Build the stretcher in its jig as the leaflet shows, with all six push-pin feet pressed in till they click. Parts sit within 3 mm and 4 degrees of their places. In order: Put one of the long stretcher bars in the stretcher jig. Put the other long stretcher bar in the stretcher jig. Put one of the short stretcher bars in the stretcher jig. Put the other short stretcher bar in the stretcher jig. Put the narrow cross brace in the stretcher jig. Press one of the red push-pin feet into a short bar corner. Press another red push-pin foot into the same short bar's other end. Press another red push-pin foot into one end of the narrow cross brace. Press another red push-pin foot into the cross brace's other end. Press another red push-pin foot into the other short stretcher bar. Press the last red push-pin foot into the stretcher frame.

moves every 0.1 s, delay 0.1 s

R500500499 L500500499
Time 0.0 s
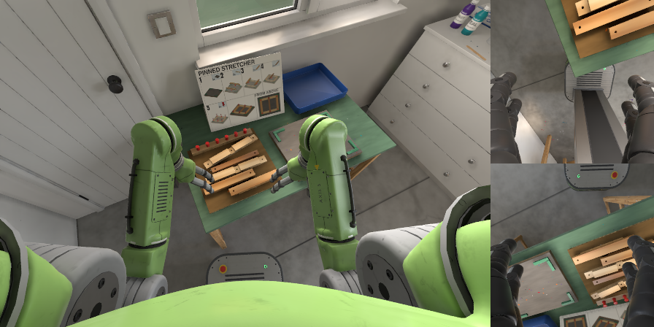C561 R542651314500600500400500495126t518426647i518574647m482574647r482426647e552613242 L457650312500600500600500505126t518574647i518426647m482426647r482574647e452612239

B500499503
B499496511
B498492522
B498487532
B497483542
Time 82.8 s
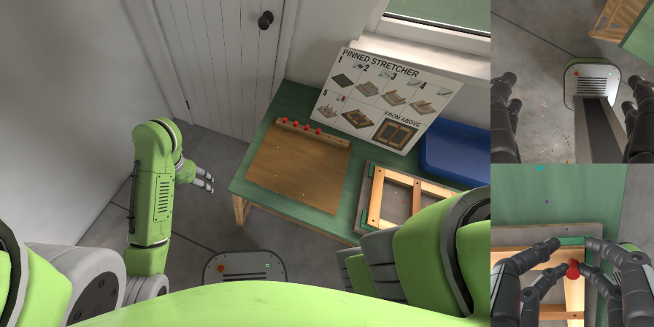C561 R675670264501600500459501409027t519479646i518522647m482513647r482489647e598614255 L457650312500600500600500505126t518574647i518426647m482426647r482574647e452614240

R498511500
R498510500
R498511500
R498512500
R498512500
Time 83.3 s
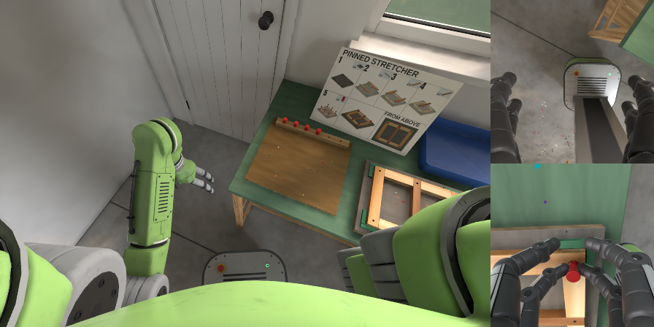C561 R675673264501600500459501409027t519479646i518522647m482513647r482489647e599615255 L457650312500600500600500505126t518574647i518426647m482426647r482574647e452614240

R499511500
hold
hold
R498508500
R498504500
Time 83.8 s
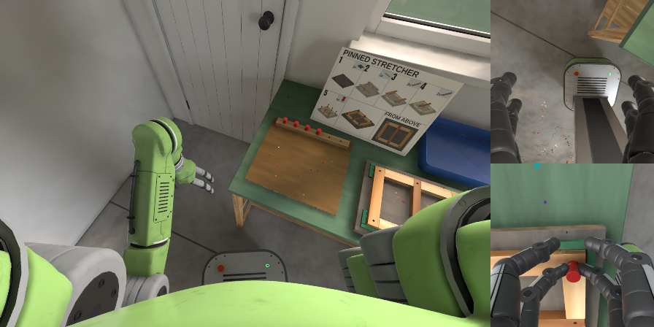C561 R676673264501600501459501409027t519479646i518522647m482513647r482489647e599615255 L457650312500600500600500505126t518574647i518426647m482426647r482574647e452614240

R498502500499500500500
R498500500
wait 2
R498500500m500492497r500508497
Rm500497499r500503499
Rt500499500i500501500m500501500r500499500
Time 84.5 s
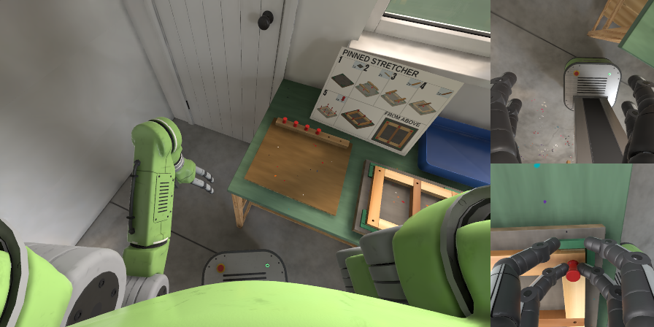C561 R675672264501600500459500409027t519479646i518522647m482514647r482488647e598615255 L457650312500600500600500505126t518574647i518426647m482426647r482574647e451614240

R499500499t500498500i500502500m500501500r500499500
R499499499t500497500i500503500m500502500r500498500
R499497500m500502500r500498500
R499488500t500499500i500501500m500502500
R498478501t500502500i500498500m500503500r500497500
R489477512t500503500i500497500m500507499r500494499
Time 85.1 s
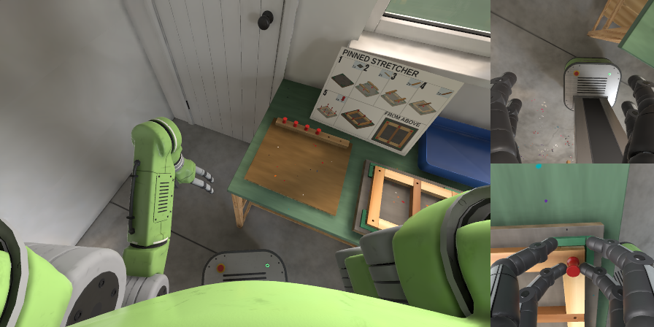C561 R674668264501600500459500409032t519476647i518524647m482517648r482484648e597614255 L456650312500600500600500505126t518574647i518426647m482426647r482574647e451614239

R479482526r500494499
R472490535t500501500m500504499r500495499
R469496540m500501500r500497500
R468499542
R468500542
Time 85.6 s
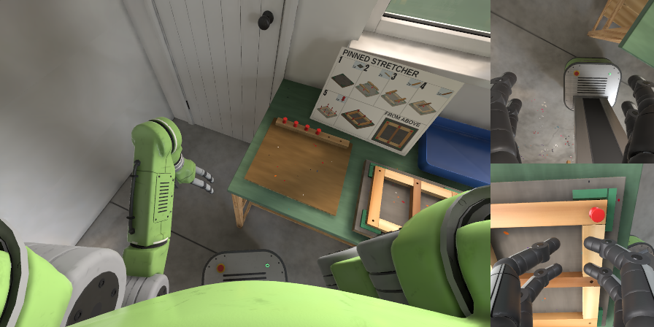C561 R660663283501600499459500409027t519479647i518522647m482522647r482479647e587615260 L457650311500600500600500505126t518574647i518426647m482426647r482574647e452614239

R468500541
R468499541
R467499541501500501500
R467499541
R468499541
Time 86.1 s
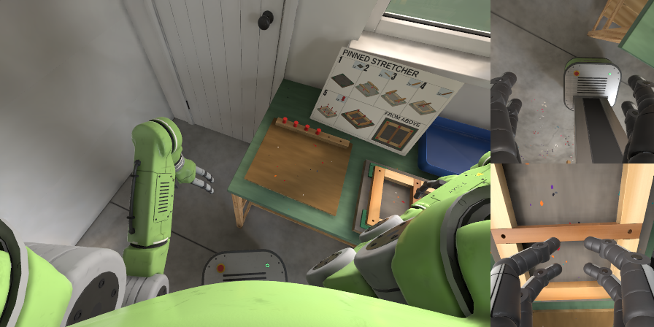C561 R642663306501600499459500409027t519479647i518522647m482522647r482478647e578618266 L457650312500600500600500505126t518574647i518426647m482426647r482574647e452614239

R468499541
R468499540
R468500540
R468500541
R468499541
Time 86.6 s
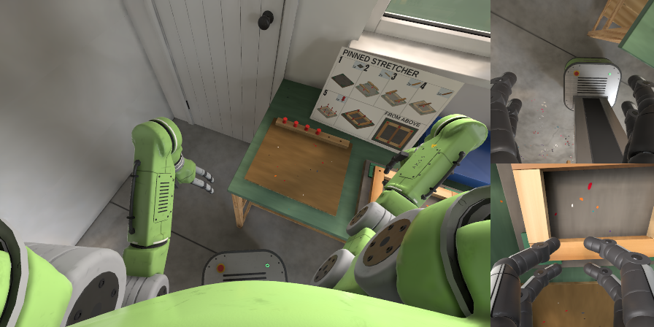C561 R625663329501600499459500409027t519479647i518522647m482522647r482478647e574619274 L457650311500600500600500505126t518574647i518426647m482426647r482574647e452614239

R468499540
R468499540
R468498540
R468498540
R468499541
